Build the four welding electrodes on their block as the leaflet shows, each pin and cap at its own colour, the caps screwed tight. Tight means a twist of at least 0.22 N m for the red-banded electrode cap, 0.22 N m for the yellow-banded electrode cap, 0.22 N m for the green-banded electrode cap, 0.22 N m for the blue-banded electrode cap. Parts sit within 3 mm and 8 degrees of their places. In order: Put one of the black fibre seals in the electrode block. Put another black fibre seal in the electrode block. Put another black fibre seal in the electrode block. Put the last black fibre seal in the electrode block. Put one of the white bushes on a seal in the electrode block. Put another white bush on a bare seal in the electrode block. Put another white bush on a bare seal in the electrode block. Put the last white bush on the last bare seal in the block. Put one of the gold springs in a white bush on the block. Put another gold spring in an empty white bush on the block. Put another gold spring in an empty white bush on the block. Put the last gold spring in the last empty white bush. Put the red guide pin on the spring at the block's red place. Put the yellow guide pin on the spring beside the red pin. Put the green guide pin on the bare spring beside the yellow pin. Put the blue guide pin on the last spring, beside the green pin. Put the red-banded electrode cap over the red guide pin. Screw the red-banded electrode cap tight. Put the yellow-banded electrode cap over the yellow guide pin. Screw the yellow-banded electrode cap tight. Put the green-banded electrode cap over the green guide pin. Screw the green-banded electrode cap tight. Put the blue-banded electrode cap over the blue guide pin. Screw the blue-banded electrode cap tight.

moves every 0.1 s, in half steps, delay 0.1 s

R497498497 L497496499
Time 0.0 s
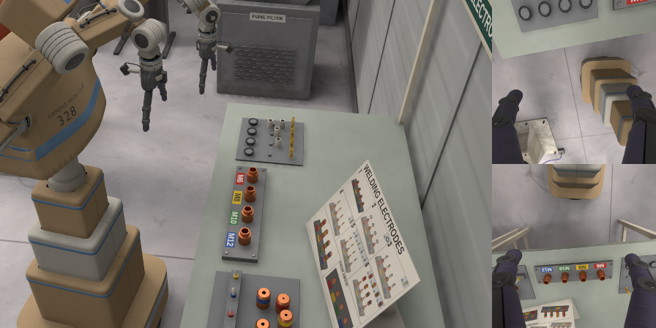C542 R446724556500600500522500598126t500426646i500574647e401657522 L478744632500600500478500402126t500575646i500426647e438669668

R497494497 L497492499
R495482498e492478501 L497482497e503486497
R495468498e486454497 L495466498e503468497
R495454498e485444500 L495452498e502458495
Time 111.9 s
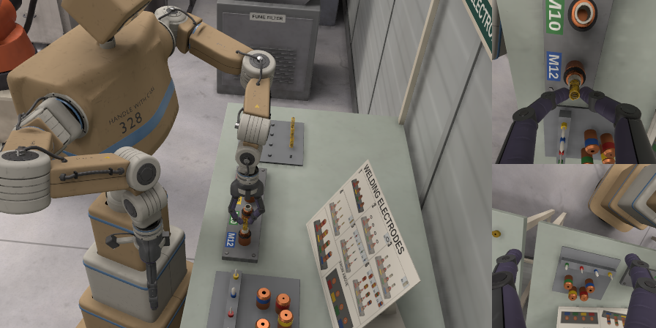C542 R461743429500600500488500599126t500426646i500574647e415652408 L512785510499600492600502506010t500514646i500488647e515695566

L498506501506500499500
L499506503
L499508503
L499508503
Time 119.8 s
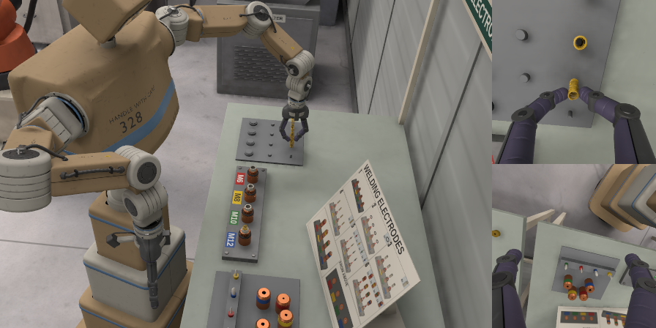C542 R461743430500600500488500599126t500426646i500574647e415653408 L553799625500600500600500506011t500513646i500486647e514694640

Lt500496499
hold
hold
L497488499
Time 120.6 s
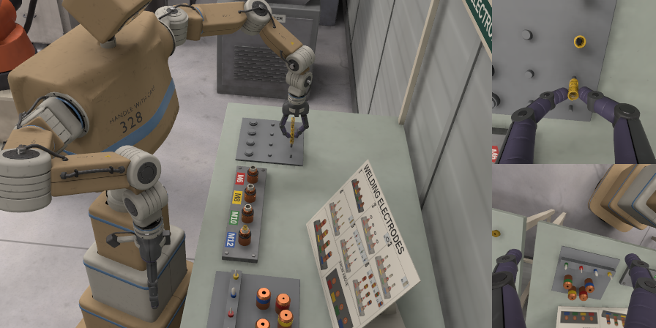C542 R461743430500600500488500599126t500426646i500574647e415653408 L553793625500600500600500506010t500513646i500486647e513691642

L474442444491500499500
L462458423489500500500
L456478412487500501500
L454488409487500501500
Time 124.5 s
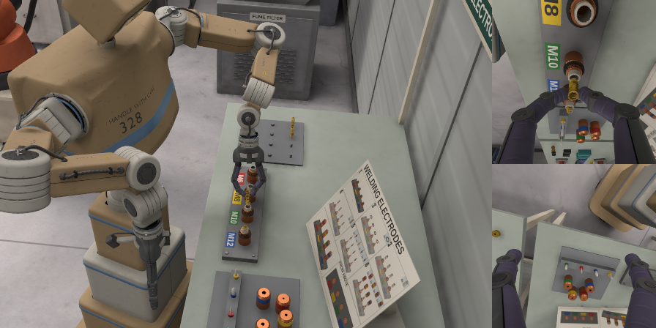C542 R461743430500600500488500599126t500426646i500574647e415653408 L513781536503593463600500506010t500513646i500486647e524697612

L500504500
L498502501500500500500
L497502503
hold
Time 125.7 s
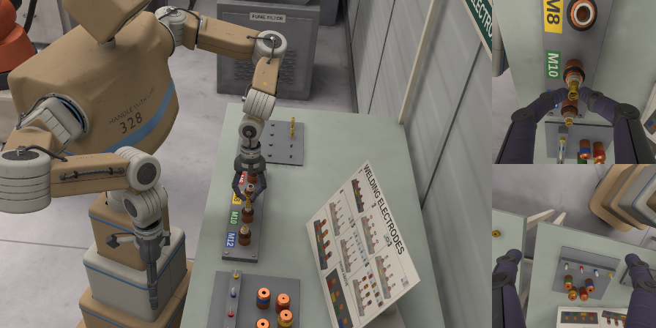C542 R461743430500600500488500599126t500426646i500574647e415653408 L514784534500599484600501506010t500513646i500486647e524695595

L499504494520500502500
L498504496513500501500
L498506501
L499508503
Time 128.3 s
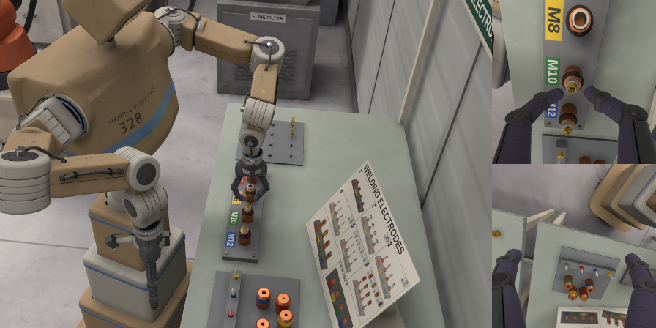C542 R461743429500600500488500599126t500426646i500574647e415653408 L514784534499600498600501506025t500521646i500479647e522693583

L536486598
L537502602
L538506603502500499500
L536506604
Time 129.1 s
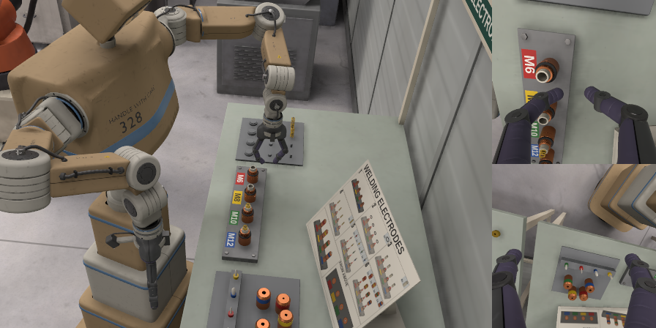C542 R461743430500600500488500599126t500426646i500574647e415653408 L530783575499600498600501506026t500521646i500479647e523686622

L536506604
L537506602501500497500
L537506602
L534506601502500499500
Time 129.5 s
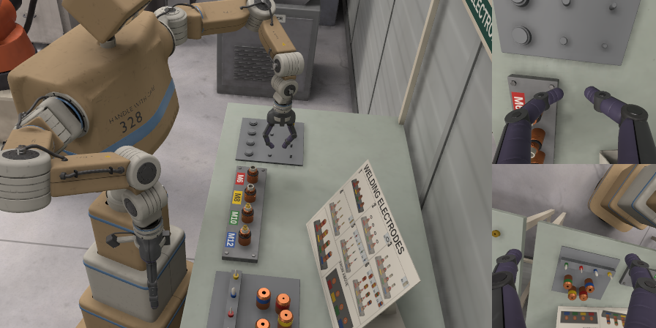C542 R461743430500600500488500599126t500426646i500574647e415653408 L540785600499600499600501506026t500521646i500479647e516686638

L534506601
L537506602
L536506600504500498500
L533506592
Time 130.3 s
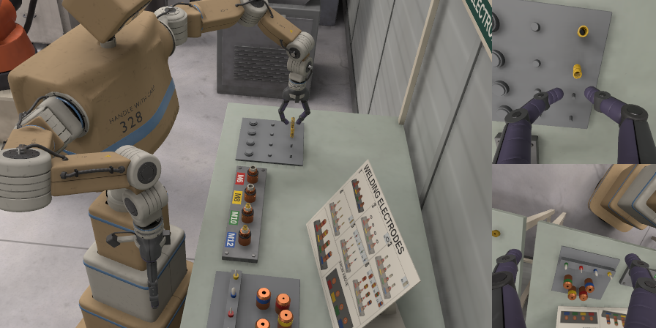C542 R461743430500600500488500599126t500426646i500574647e415653408 L554789638499600500600501506026t500521646i500479647e510687647

L503504512
L500502504
hold
hold
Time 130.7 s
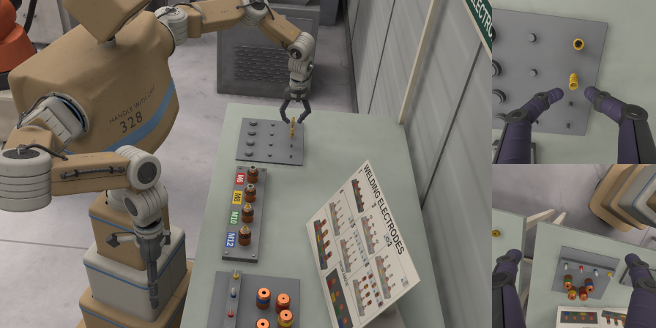C542 R461743430500600500488500599126t500426646i500574647e415653408 L555791641500600500600500506026t500521646i500479647e510688646

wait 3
L496496495
hold
hold
L497496499
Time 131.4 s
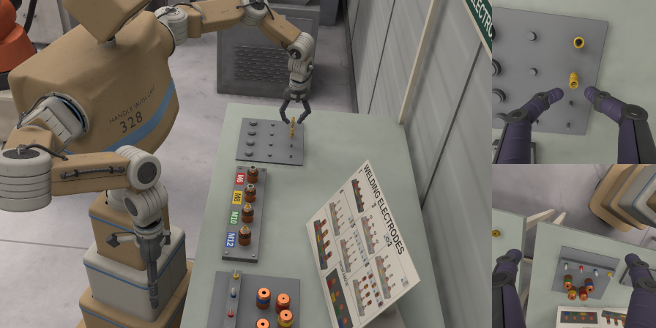C542 R461743430500600500488500599126t500426646i500574647e415653408 L555790640500600500600500506026t500521646i500479647e510688646

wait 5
L497508499
L497518497
L497524497
L496526500
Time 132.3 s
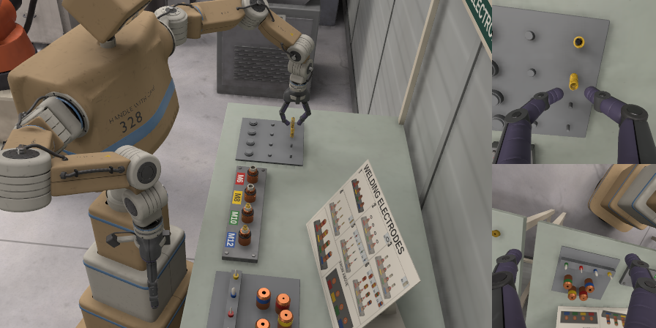C542 R461743430500600500488500599126t500426646i500574647e415653408 L555793640500600500600500506026t500521646i500479647e511689645

L496520500
L498512501t500494500i500506500
L497506499
L497500499t500494500
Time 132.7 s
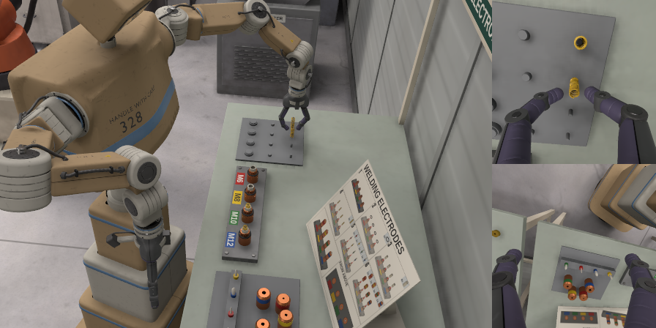C542 R461743430500600500488500599126t500426646i500574647e415653408 L555798640500600500600500506024t500520646i500480647e512692644

L497498499t500494500i500506500
Lt500497499i500504499
Lt500496499i500506498
Lt500496498i500507497
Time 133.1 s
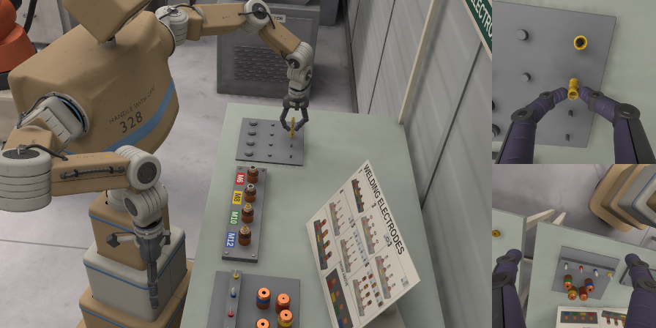C542 R461743430500600500488500599126t500426646i500574647e415653408 L555799640500600500600500506012t500514647i500485647e512693643

Li500506498
hold
Lt500496499
hold
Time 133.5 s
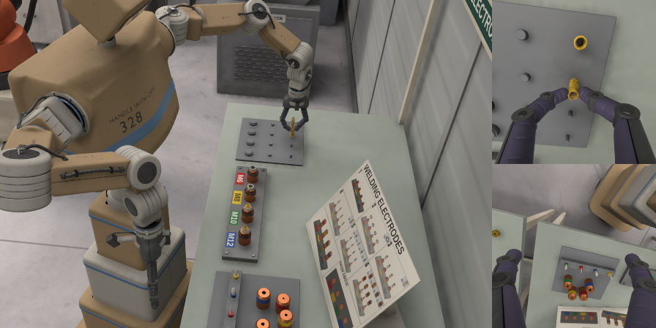C542 R461743430500600500488500599126t500426646i500574647e415653408 L555799640500600500600500506010t500513646i500487647e512693643

hold
L497488499
L497476499
L497462499
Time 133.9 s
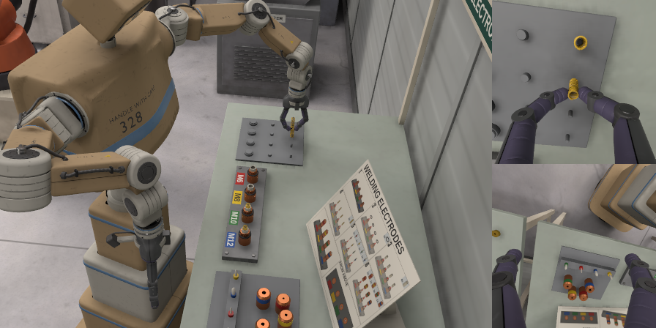C542 R461743430500600500488500599126t500426646i500574647e415653408 L555798640500600500600500506010t500513646i500486647e512692644

L493452494498500501500
L482444468494500501500
L468442442489500500500
L456456419487500499500
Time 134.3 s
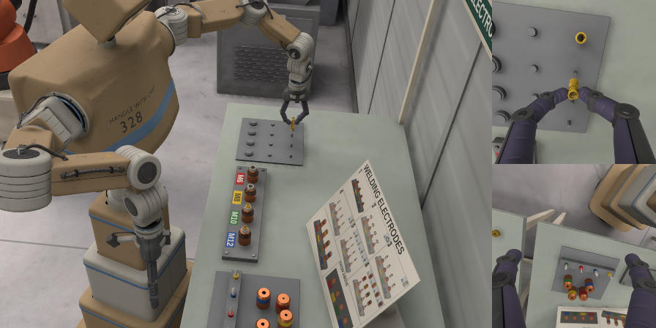C542 R461743430500600500488500599126t500426646i500574647e415653408 L554790639500600499600500506010t500513646i500486647e509687648

L451476406487500499500
L448486400487500501500
L448488400486500502500e503494497
L449488402485500500500
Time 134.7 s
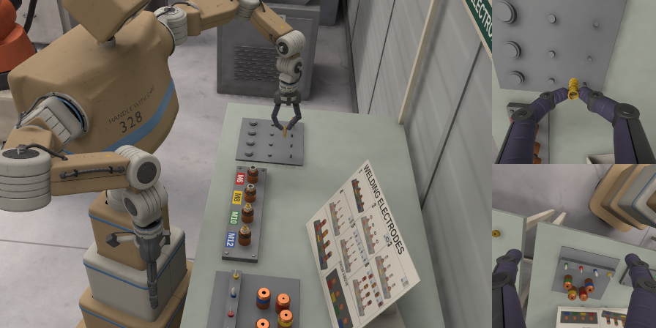C542 R461743430500600500488500599126t500426646i500574647e415653408 L544783618501599489600499506010t500513646i500486647e505685653

L448488400485500500500
L447490401485500500500
L448490405486500502500
L452488403485500500500
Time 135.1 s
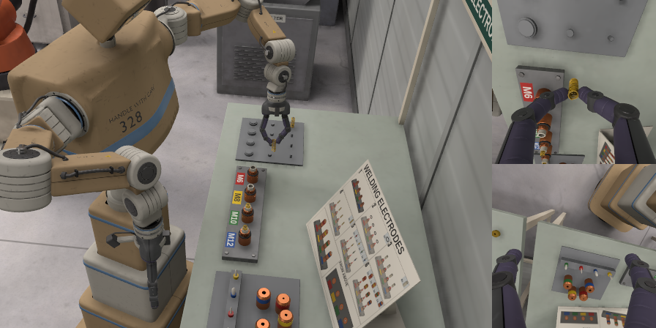C542 R461743430500600500488500599126t500426646i500574647e415652408 L534781596502598479600499506010t500513646i500486647e507685651

L450488404485500500500
L450488404485500500500e529508457
L452490408487500499500e531508452
L459494420489500500500e530508452
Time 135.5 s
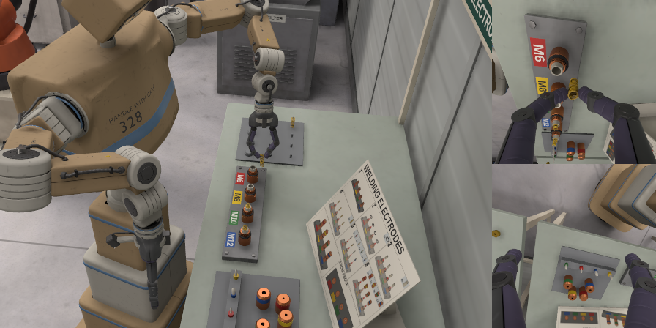C542 R461743430500600500488500599126t500426646i500574647e415652408 L523779575502595469600500507010t500513646i500486647e512687644

L467498438491500499500
L475504456493502499500
L484508474
L490508487498500501500
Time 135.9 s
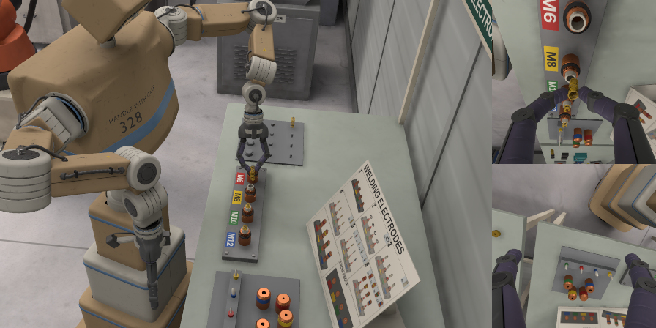C542 R461743430500600500488500599126t500426646i500574647e415652408 L516779560503593464600500506010t500513646i500486647e517689635

L494506496
L498504501
hold
hold
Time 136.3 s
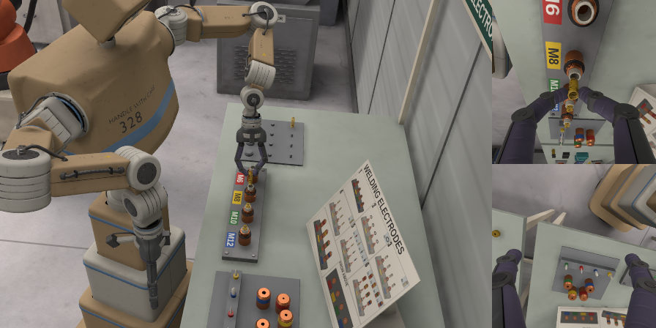C542 R461743430500600500488500599126t500426646i500574647e415652408 L515781558502593463600500506010t500513646i500486647e518691633

L498496501
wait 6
L499498503
hold
hold
L497498503
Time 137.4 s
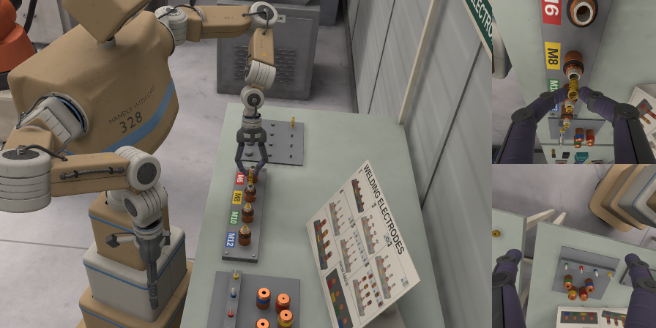C542 R461743430500600500488500599126t500426646i500574647e415652408 L515781558502593463600500506010t500513646i500486647e518691633

hold
L498500501
L499502498
L499504498
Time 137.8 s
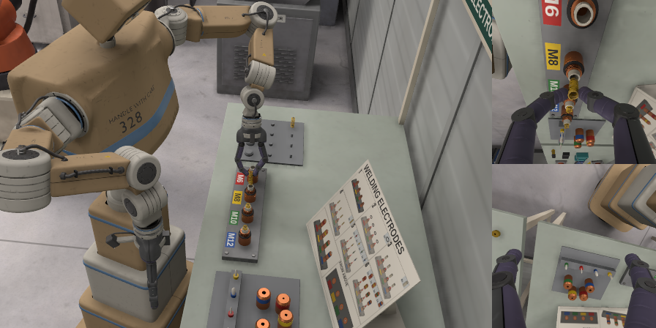C542 R461743430500600500488500599126t500426646i500574647e415652408 L515781559502593463600500506010t500513646i500486647e518691634

L498506501
L498504501
L498502501
L497502503
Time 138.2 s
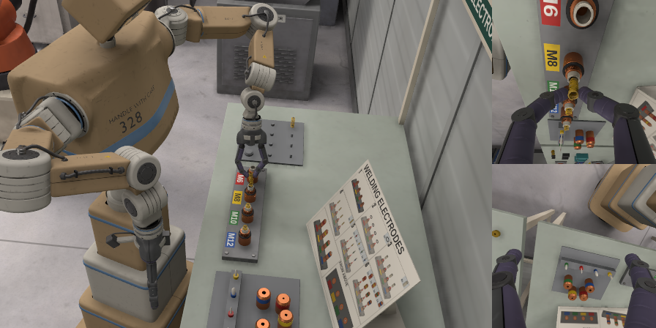C542 R461743430500600500488500599126t500426646i500574647e415652408 L516782558502593463600500506010t500513646i500486647e518692633

L497502503502500499500
L499500503504500500500
L499500498509500501500
L498498494516500502500
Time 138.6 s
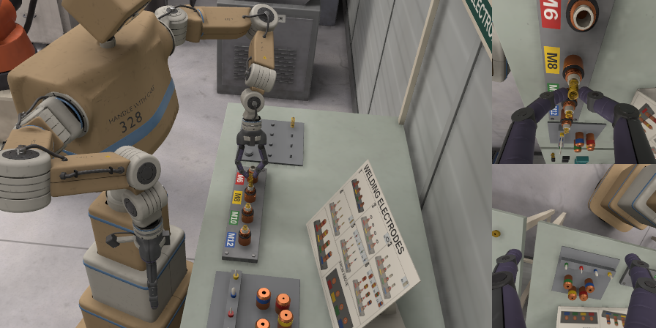C542 R461743430500600500488500599126t500426646i500574647e415652408 L516783559502593465600500506010t500513646i500486647e518692632

L498498490522500501500
L499500487524500501500
L499502487527500502500
L500502489527500502500
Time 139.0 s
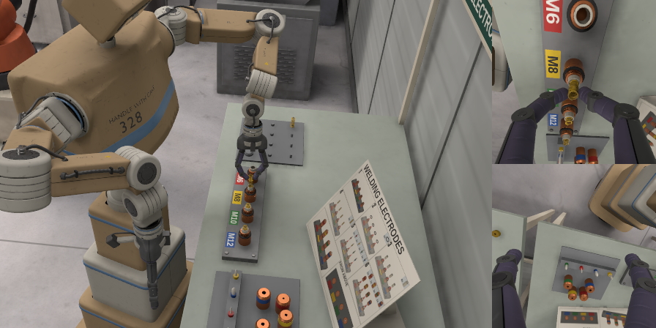C542 R461743430500600500488500599126t500426646i500574647e415652408 L516784557501598481600500506010t500513646i500486647e523690620

L498502490522500501500
L499504492515500500500
L499506498509500501500
L498508501504500500500
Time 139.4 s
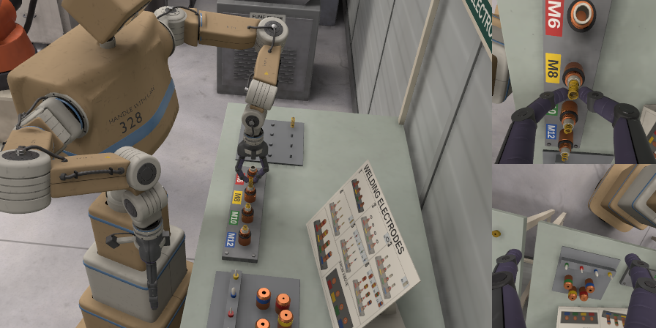C542 R461743429500600500488500599126t500426646i500574647e415652408 L516785555500600495600500506010t500513646i500486647e525689605

L499508503
L499508503
L497508503
L496508502
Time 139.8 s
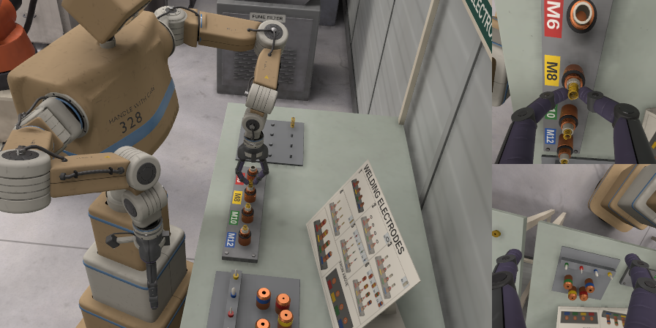C542 R461743430500600500488500599126t500426646i500574647e415652408 L516788555500600496600500506010t500513646i500486647e525690603

L498508501
L499508503
L499504503
hold
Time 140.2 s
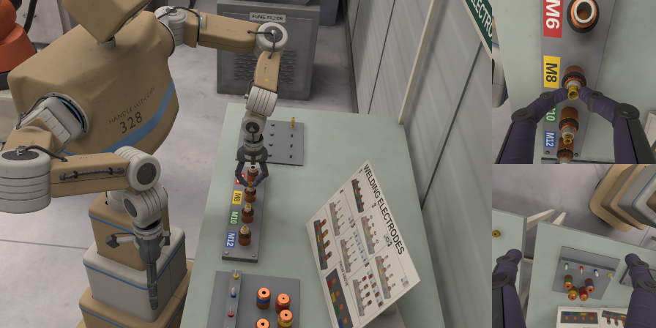C542 R461743430500600500488500599126t500426646i500574647e415652408 L516790555500600496600501506010t500513646i500486647e525692602

hold
Lt500498499i500503499
Lt500499500i500501500
Lt500502500i500498500
Lt500504500i500496500
Lt500507500i500494500
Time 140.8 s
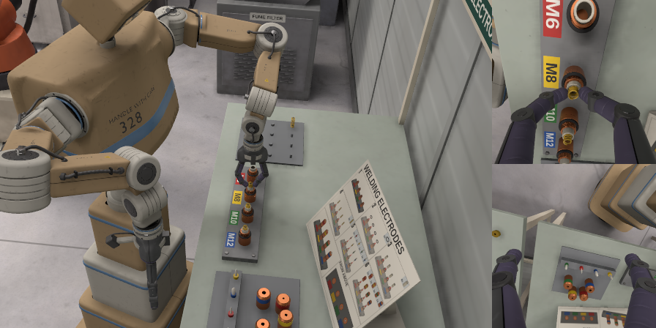C542 R461743430500600500488500599126t500426646i500574647e415652408 L516790555500600496600500506012t500514647i500485647e525692603

Li500496500
Lt500503500
hold
L499490503t500501500i500498500
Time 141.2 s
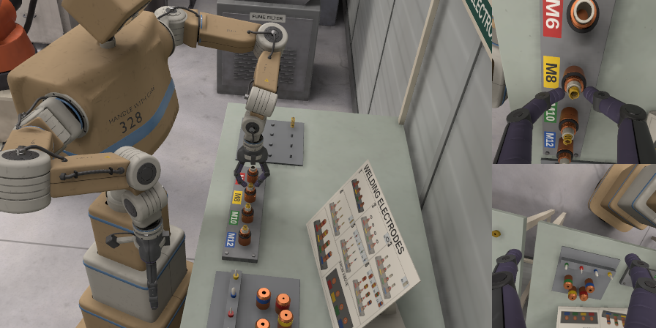C542 R461743430500600500488500599126t500426646i500574647e415652408 L516790555500600496600500506023t500520647i500481647e525692603

L499472503
L504456515
L515452546
L527464573e496464571
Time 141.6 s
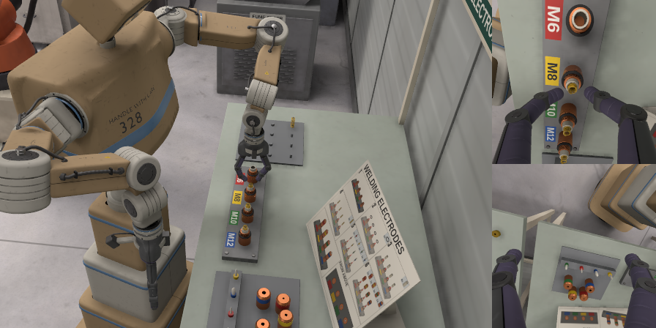C542 R461743429500600500488500599126t500426646i500574647e415652408 L517783557500600496600500506025t500521647i500479647e525689605

L534486590
L537500595
L537506597502500499500
L537508597
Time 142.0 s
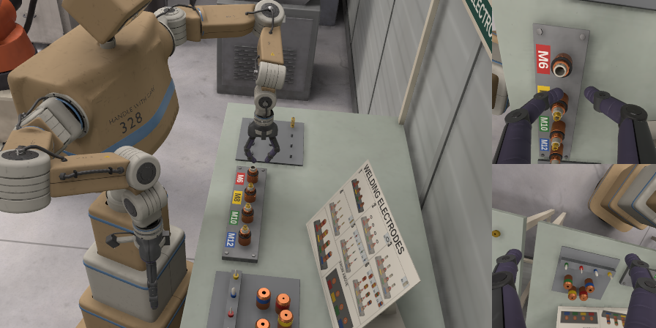C542 R461743430500600500488500599126t500426646i500574647e415653408 L523781574500600496600500506025t500521647i500479647e523684623

L537506595502500499500
L534506594
L535506596502500499500
L537506595e474494542
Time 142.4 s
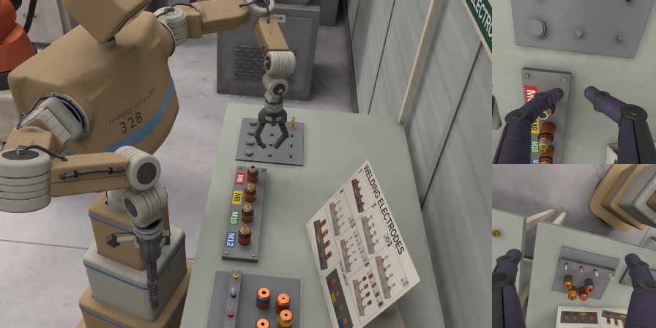C542 R461743430500600500488500599126t500426646i500574647e415653408 L533783597500600497600500506025t500521647i500479647e515684640

L538506593504500498500
L537506595
L534506594
L534506594502500499500
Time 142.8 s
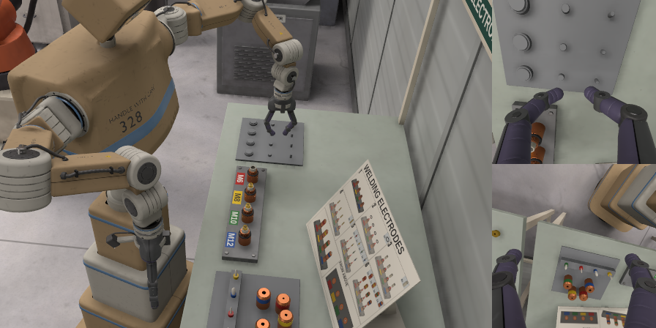C542 R461743430500600500488500599126t500426646i500574647e415652408 L541785618500600498600500506025t500521647i500479647e509684648

L537506595
L537506595504500498500
L536506593
L533506586
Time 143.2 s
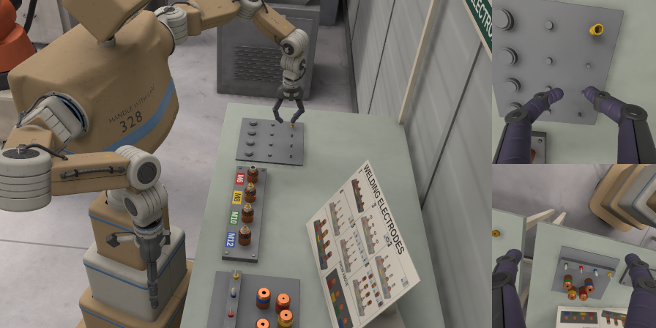C542 R461743430500600500488500599126t500426646i500574647e415652408 L549787639500600499600501506025t500521647i500479647e506685651

L526506571
L519506550
L513506536
L508504523
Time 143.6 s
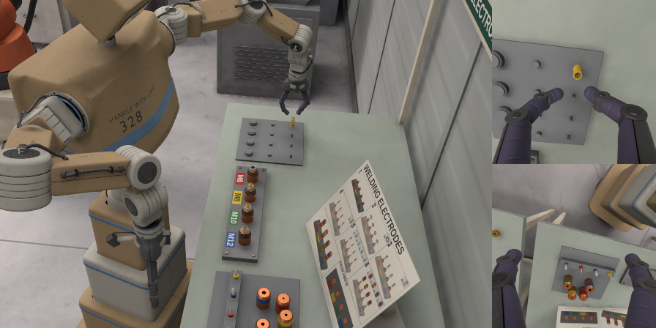C542 R461743430500600500488500599126t500426646i500574647e415652408 L555789653500600499600500506025t500521647i500479647e509688648

L502504510
L499502503
hold
hold
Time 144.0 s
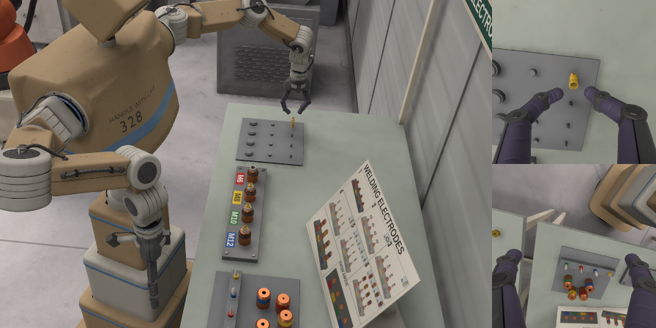C542 R461743430500600500488500599126t500426646i500574647e415652408 L556791656500600500600500506025t500521647i500479647e510690647

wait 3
L495496498
hold
L497494497
hold
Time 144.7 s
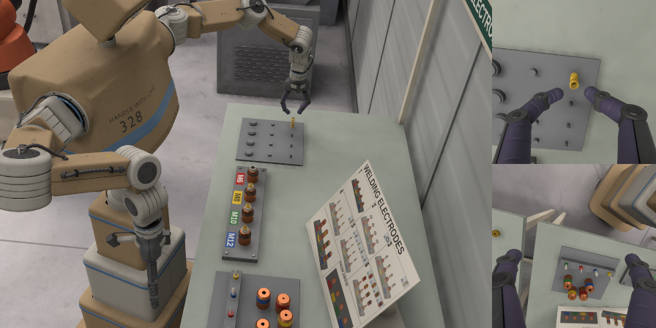C542 R461743430500600500488500599126t500426646i500574647e415652408 L556791655500600500600500506025t500521647i500479647e510689647

hold
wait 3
L497508499
L497520497
L497526497
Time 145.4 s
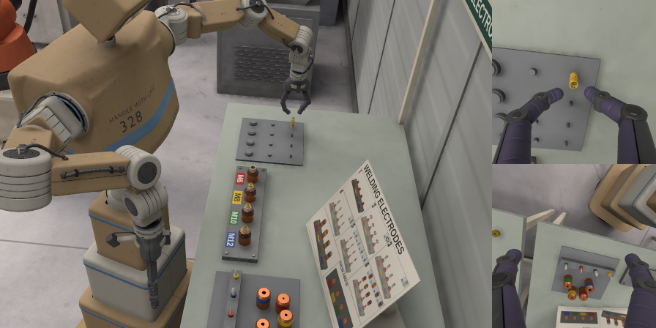C542 R461743430500600500488500599126t500426646i500574647e415652408 L556791655500600500600500506025t500521647i500479647e510690646

L497524499
L497518499
L496512500t500494500i500506500
L497506497
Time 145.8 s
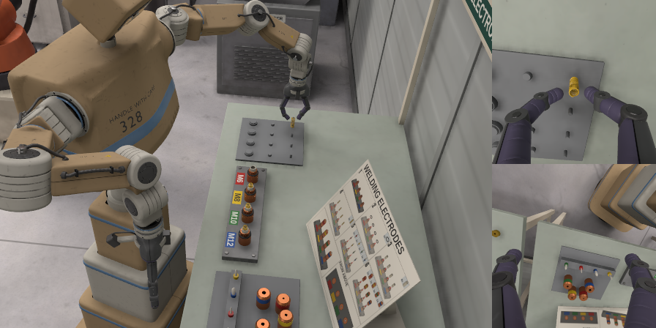C542 R461743430500600500488500599126t500426646i500574647e415652408 L556797655500600500600500506025t500521647i500479647e511694644

L497502499t500494500i500506500
Lt500495499i500506499
hold
Lt500495498i500506498
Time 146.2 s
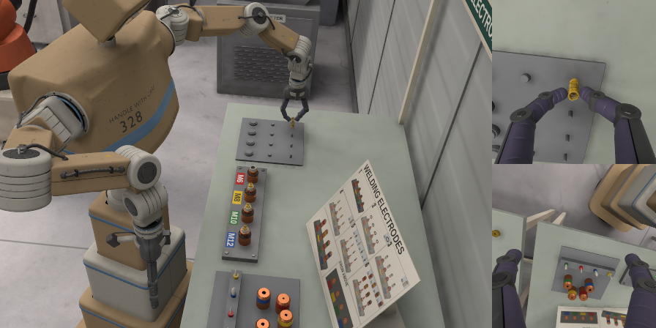C542 R461743430500600500488500599126t500426646i500574647e415652408 L556799655500600500600500506013t500514646i500485647e511695643

hold
hold
L497488497t500497499
L497478497
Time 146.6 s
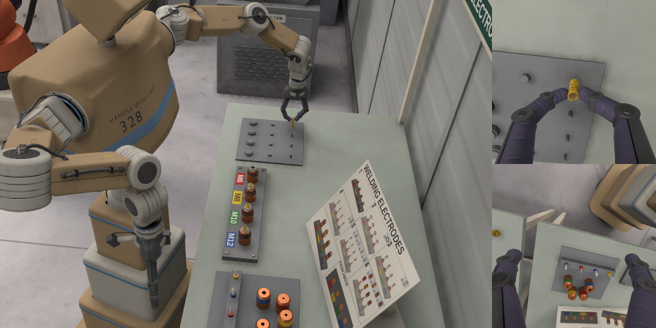C542 R461743430500600500488500599126t500426646i500574647e415652408 L556799655500600500600500506010t500513646i500486647e511695643

L497464499
L494454496
L482442473496500500500
L469440448489500500500
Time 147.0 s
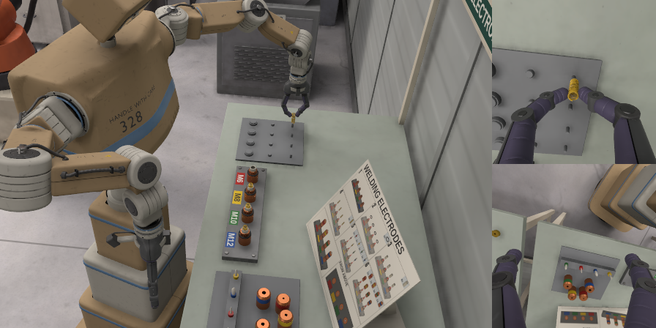C542 R461743430500600500488500599126t500426646i500574647e415652408 L556792655500600500600500506010t500513646i500486647e510690647

L458456429487500501500
L451476417487500501500
L451484410485500500500
L450486408485500500500
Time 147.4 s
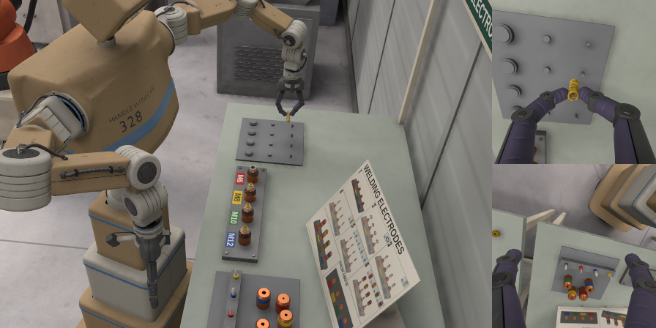C542 R461743430500600500488500599126t500426646i500574647e415652408 L548784641501600492600499506010t500513646i500486647e502685656

L449488411485500500500
L448490409485500500500
L447490407486500502500
L449488407486500502500
